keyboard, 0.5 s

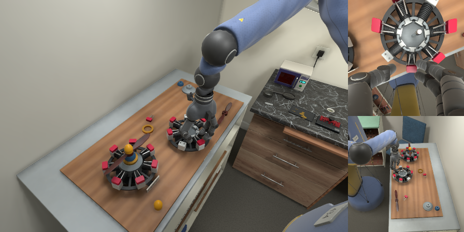R 111 556 511, 0 100 0, 90 0 44, 44, tips 0 -34 176, 15 32 178, -15 32 178. Base. Camera 672, 3 66 75, 100 -4 0

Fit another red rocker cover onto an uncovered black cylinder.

> a109 r5 w21 e16 z4
